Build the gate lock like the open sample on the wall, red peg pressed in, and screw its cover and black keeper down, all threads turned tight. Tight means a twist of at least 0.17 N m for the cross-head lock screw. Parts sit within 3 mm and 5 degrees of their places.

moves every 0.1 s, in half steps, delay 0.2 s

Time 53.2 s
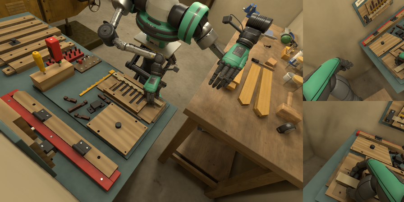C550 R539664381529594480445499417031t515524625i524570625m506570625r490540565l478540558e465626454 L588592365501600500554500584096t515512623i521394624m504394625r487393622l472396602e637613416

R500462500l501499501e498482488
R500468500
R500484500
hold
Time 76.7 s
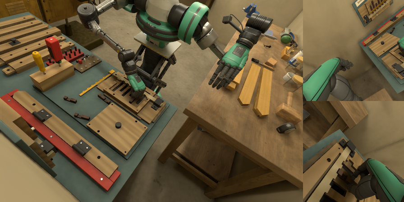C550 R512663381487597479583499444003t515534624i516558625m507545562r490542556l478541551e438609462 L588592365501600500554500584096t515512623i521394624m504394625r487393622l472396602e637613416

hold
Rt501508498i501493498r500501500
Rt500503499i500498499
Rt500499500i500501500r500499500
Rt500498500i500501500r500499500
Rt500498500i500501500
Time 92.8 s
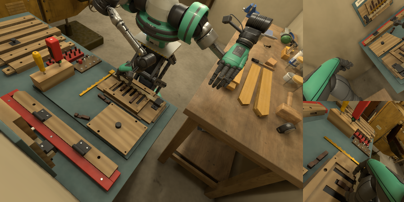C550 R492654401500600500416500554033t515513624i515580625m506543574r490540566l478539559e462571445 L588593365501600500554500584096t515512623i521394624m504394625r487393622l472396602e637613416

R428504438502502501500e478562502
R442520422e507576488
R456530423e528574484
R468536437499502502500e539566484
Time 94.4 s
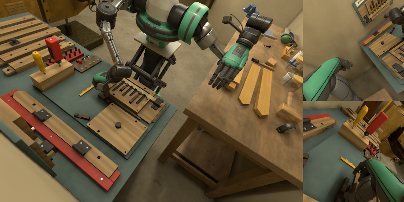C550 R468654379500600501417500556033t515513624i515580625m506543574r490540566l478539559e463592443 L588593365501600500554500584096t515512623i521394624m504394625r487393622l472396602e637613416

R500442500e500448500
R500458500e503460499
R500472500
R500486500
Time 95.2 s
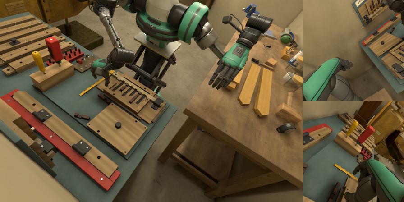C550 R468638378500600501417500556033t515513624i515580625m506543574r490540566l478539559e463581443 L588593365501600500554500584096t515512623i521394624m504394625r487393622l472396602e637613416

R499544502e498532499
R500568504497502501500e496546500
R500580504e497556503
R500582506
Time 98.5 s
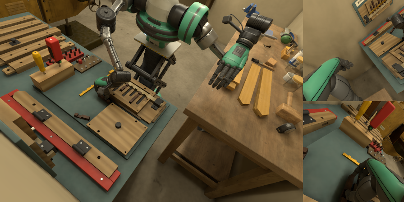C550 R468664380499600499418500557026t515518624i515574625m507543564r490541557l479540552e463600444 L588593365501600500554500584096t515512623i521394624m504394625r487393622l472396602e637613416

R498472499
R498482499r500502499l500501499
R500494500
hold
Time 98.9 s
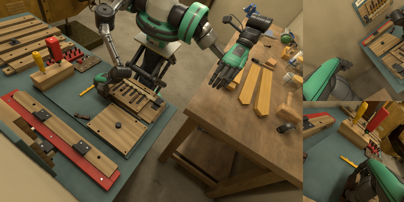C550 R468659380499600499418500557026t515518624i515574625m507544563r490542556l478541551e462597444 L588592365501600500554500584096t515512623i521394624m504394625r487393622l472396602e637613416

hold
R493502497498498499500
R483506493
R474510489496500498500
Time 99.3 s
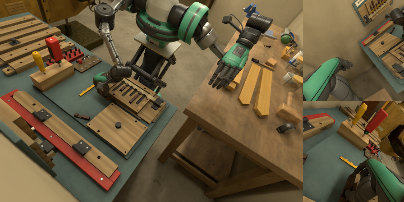C550 R468659379500600498418501557026t515518624i515574625m507544563r490543556l478542551e462597444 L588592365501600500554500584096t515512623i521394624m504394625r487393622l472396602e637613416

R472514489494498498500
R474518489
R480520492496498498500
R489520495
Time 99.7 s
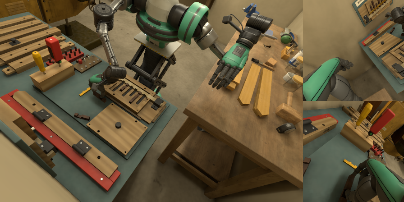C550 R462663376501600496417503556026t515518624i515574625m507544563r490543556l478542551e461598445 L587592365501600500554500584096t515512623i521394624m504394625r487393622l472396602e637613416

R494518498
R500514500
R502508501
R500504500
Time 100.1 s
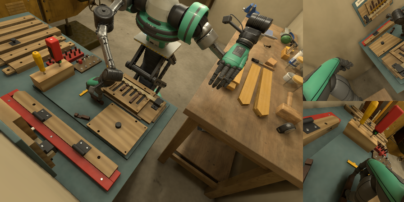C550 R461666376501600495417504555026t515518624i515574625m507544563r490543556l478542551e462600445 L588592365501600500554500584096t515512623i521394624m504394625r487393622l472396602e637613416

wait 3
Rt500506499i501494499
Rt500501500i500499500
Rt500499500i500501500
Rt500498500i500502500
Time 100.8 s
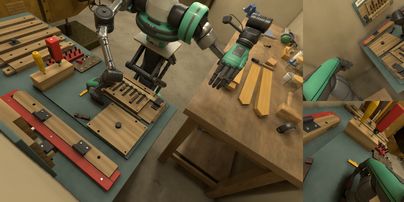C550 R461667376501600495417504555027t515518624i515574625m507544563r490543556l478542551e462601445 L588592365501600500554500584096t515512623i521394624m504394625r487393622l472396602e637613416

Rt500498500i500502500
Rt500497500i500502500
Ri500504500m500499503r500499502l500499501
Rm500500506r500496504l501497503
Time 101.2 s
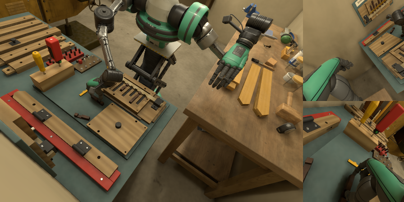C550 R461667376501600495417504555030t515515624i515577625m507544563r490543556l478542551e462601445 L588592365501600500554500584096t515512623i521394624m504394625r487393622l472396602e637613416

Rm500499507r500499505l500499504
Rm500500506r500499503l501499503
Rm500500505r500501504l500501504
Rr500500504
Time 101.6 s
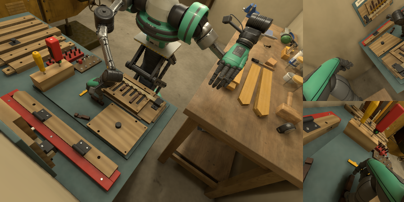C550 R461667376501600495417504555034t515513624i515580625m507543570r490541560l478540554e462601445 L588592365501600500554500584096t515512623i521394624m504394625r487393622l472396602e637613416

R500494500m500500502l500500503
R500482500r500500502
R500470500
R500464500r500499501
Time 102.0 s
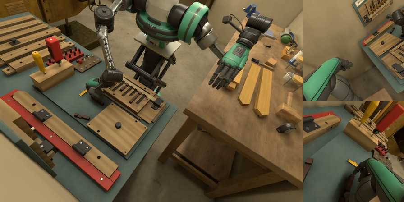C550 R461666376501600495417504555034t515513624i515580625m506544574r490541564l478540558e461600445 L588593365501600500554500584096t515512623i521394624m504394625r487393622l472396602e637613416

R500468500r500499501l501500501
hold
hold
hold
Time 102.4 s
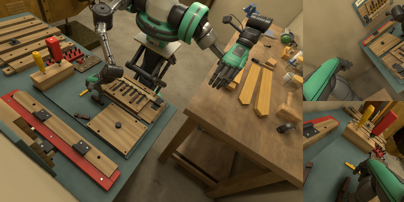C550 R461659376501600494417504555034t515513624i515580625m506543574r490540566l479540559e460597445 L588592365501600500554500584096t515512623i521394624m504394625r487393622l472396602e637613416

R500500500503492499500t500506500i500494500l500499500e498492499
R501500498503484499500t500511500i500489500
R502500496501474498500t500512500i500488500
R503502497501466498500t500501500i500498500
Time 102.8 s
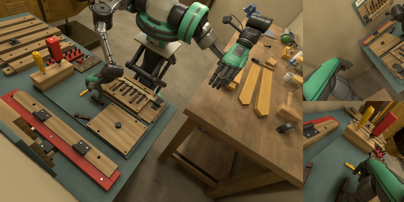C550 R461659376502600496415504552029t515516624i515577625m506543574r490540566l479539560e459596445 L588593365501600500554500584096t515512623i521394624m504394625r487393622l472396602e637613416

R503502497503464499500t501514497i502485497m500500499r500500499l500501499
R503500497502464501500t500501500i500497500m500500501r500500501l501500500
R503500497500464500500t500502500i500498500m500500501r500500501
R503500499500464500500t501512497i502488497m500500499r500500499l500500499
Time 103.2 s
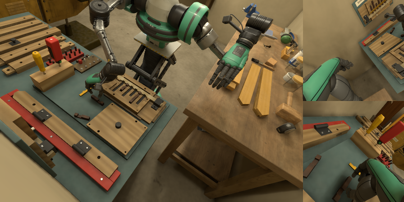C550 R461660375503600498405504530010t515529623i516563624m507543573r490540565l478539559e454595447 L588592365501600500554500584096t515512623i521394624m504394625r487393622l472396602e637613416

R501500498500464500500t503531488i505470487m500500497r500500497l500500498
R501500498500464500500t500501500i500499500m499500500r500501500l500500501
R503500499500464500500t499487504i497515504r500500501l500500501
R503500499500464500500m500500502r500500502
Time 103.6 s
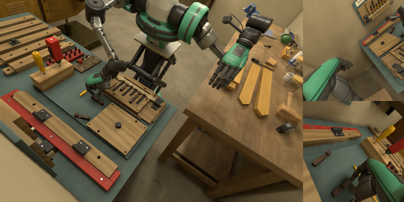C550 R462660374503600499400503502000t516541620i518551621m507543572r490540564l479539558e449594450 L588592365501600500554500584096t515512623i521394624m504394625r487393622l472396602e637613416

R503502499500464500500
R502500496499464502500
R502500496499464502500
R503500499500464500500
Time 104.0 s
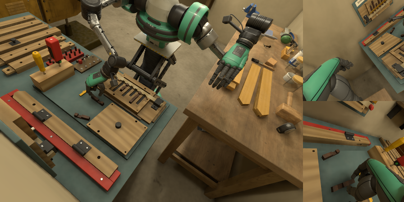C550 R462660374503600500403503475011t515528624i515565625m506543574r490540566l479539559e443593453 L588592365501600500554500584096t515512623i521394624m504394625r487393622l472396602e637613416

R503500499500464500500
R503500499500466500500
R503500499500464500500
R503500499498464499500
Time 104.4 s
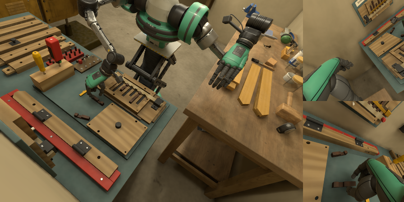C550 R463660373502600501414502449012t515527625i515565625m506543574r490540566l479539559e439592457 L588592365501600500554500584096t515512623i521394624m504394625r487393622l472396602e637613416

R501500498498464499500
R501500498500466500500
R503500499500470500500
R502500501498474499500
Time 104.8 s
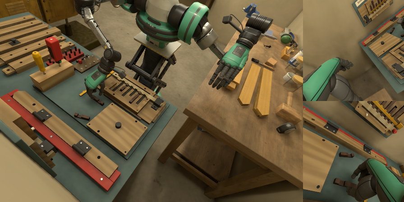C550 R463660373501600501431501428012t515527625i515565625m506543574r490540566l479539559e434591461 L588592365501600500554500584096t515512623i521394624m504394625r487393622l472396602e637613416

R502500501498482499500
R500500500500488500500
hold
hold
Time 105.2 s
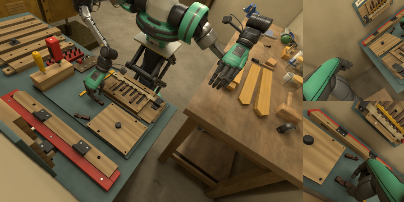C550 R464660373501600500444501417012t515527625i515565625m506543574r490540566l479539559e432591464 L588592365501600500554500584096t515512623i521394624m504394625r487393622l472396602e637613416

hold
R499520502497502501500e503504499
R500540504496504500500e503514497
R501536503
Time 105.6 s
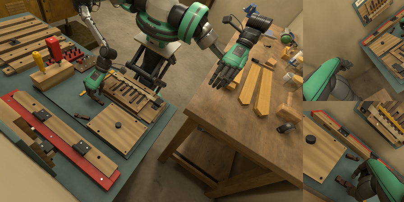C550 R463662373501600500445500416012t515527625i515565625m506543574r490540566l479539559e432592464 L588592365501600500554500584096t515512623i521394624m504394625r487393622l472396602e637613416

R500520500
hold
R501502503
hold
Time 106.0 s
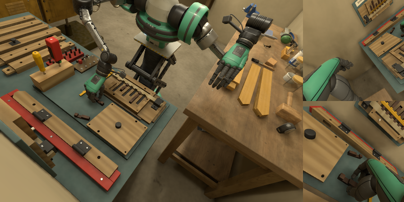C550 R463667373501600499444499417012t515527625i515565625m506543574r490540566l479539559e432594463 L588592365501600500554500584096t515512623i521394624m504394625r487393622l472396602e637613416

hold
Rt500504500i500498500
Rt500506500i500496500
Rt500506500
Rt500505500i501496500
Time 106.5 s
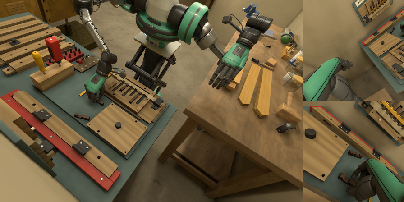C550 R464667373501600499444499417010t515529625i515564625m506543574r490540566l479539559e432594463 L588592365501600500554500584096t515512623i521394624m504394625r487393622l472396602e637613416

Rt500505500i501496500
Rt500505499i501496500
Ri500497499r500500499
Rt501508497i501493497m500500497r500500497l500500498
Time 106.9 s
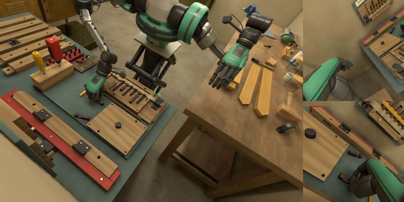C550 R464667373501600499444499417003t515535625i516561626m506543574r490540566l479539559e432594463 L588592365501600500554500584096t515512623i521394624m504394625r487393622l472396602e637613416

Rt501511496i501489496l501500497
Rm500500497r500500497
Rm500500497r500500497l501501497
Rm500500497r500500497
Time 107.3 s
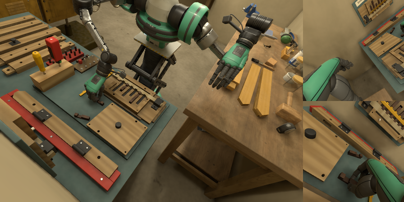C550 R464667373501600499444499417001t515536624i516560625m506544572r490540563l479539557e432594463 L588593365501600500554500584096t515512623i521394624m504394625r487393622l472396602e637613416

Rm500500497r500500497l500500498
Rm500500497r500500497l500500498
R500498500
R500492500m500500497r500501498l500501498
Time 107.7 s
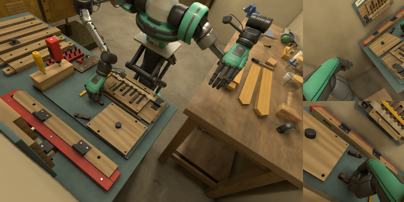C550 R464667373501600499444499417001t515536624i516560625m507544568r490540560l479540554e432594463 L588592365501600500554500584096t515512623i521394624m504394625r487393622l472396602e637613416

R500484500
R500476500m500500497r499501498
R498470499
R498468499m500501498r500501499l500501499
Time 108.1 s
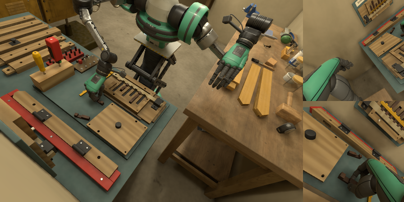C550 R464665373501600499444499417001t515536624i516560625m507544565r491541558l479541552e432593464 L588592365501600500554500584096t515512623i521394624m504394625r487393622l472396602e637613416

R500472500
R500482500
Rr499502499
hold
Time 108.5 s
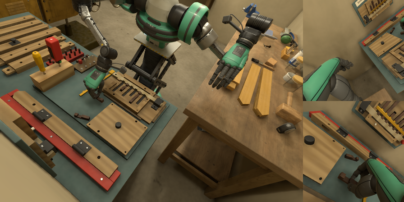C550 R464659373501600499444499417002t515536624i516560625m507545563r490542556l478542551e431591464 L588592365501600500554500584096t515512623i521394624m504394625r487393622l472396602e637613416

hold
R507496503500492500500
R517494507502482501500
R524490510503472499500e492486508
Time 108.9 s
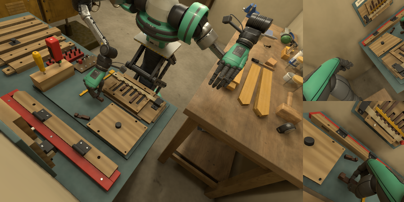C550 R464658373501600499448499415002t515536624i516560625m507545563r490543556l478542551e431590465 L588593365501600500554500584096t515512623i521394624m504394625r487393622l472396602e637613416

R528490511503464499500
R529492514503462499500
R532494517501462498500
R532494517501462498500
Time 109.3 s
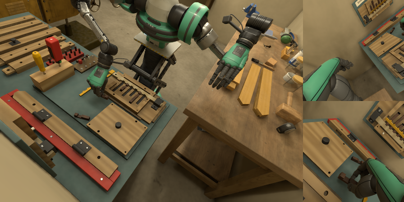C550 R470657376501600501468501405002t515536624i516560625m507545563r490543556l478542551e429588467 L588593365501600500554500584096t515512623i521394624m504394625r487393622l472396602e637613416

R530496517501462498500
R532496516498462499500e494492510
R530498517498462499500
R532498517501462498500
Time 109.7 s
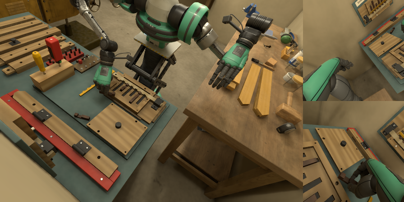C550 R477656379501600501497501400002t515536624i516560625m507545563r490543556l478542551e427587470 L588592365501600500554500584096t515512623i521394624m504394625r487393622l472396602e637613416

R532500517501462498500
R530498517501462498500
R530500517501462498500
R530498517498462499500
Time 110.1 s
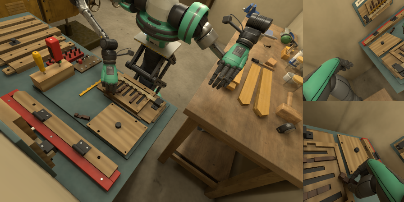C550 R484656383501600501526501403002t515536624i516560625m507545563r490543556l478542551e426587471 L588593365501600500554500584096t515512623i521394624m504394625r487393622l472396602e637613416

R532498517498462499500e501496498
R532500517501462498500
R532500517501460498500
R531498515499460497500
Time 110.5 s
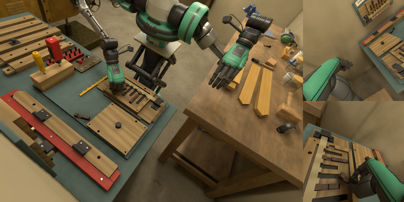C550 R491656387501600501552501415002t515536624i516560625m507545563r490543556l478542551e426587471 L588592365501600500554500584096t515512623i521394624m504394625r487393622l472396602e637613416

R528498516500462500500
R526496515500464500500
R526498515499466497500
R520500510499472497500
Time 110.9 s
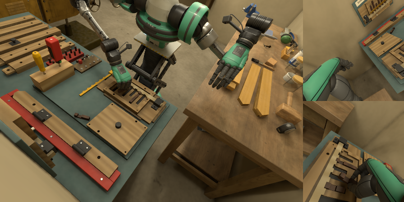C550 R497655390501600501575500433002t515536624i516560625m507545563r490543556l478542551e427590469 L588592365501600500554500584096t515512623i521394624m504394625r487393622l472396602e637613416

R514504508501478498500
R508510506501488498500
R503514503500496500500e504504495
R500510500e501496498
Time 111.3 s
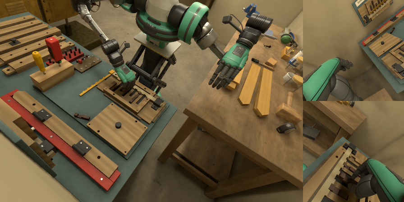C550 R501656392502600501585499447002t515536624i516560625m507545563r490543556l478542551e429594468 L588592365501600500554500584096t515512623i521394624m504394625r487393622l472396602e637613416

hold
hold
hold
R497502501498502499500
R497508501496502498500
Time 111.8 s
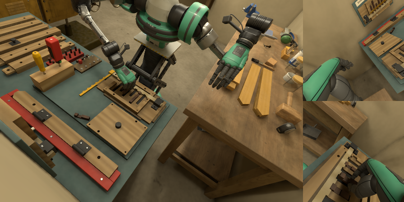C550 R501658392502600501585499447002t515536624i516560625m507545563r490543556l478542551e429593468 L588592365501600500554500584096t515512623i521394624m504394625r487393622l472396602e637613416

R497510501
R499510502
R500510500
R502510501
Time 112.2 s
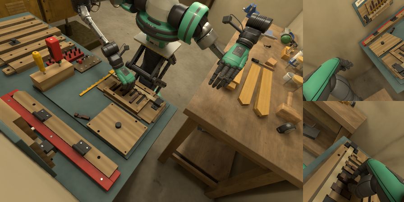C550 R500660392503600499584498446002t515536624i516560625m507545563r490543556l478542551e428595469 L588592365501600500554500584096t515512623i521394624m504394625r487393622l472396602e637613416

R501510503i502489496
R501510503
R503508503
R502506505
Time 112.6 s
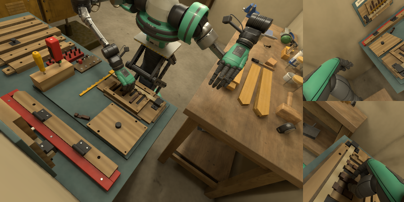C550 R500662392503600499584498446002t515536624i516560625m507545563r490543556l478542551e428596468 L588592365501600500554500584096t515512623i521394624m504394625r487393622l472396602e637613416

hold
hold
hold
R501492503
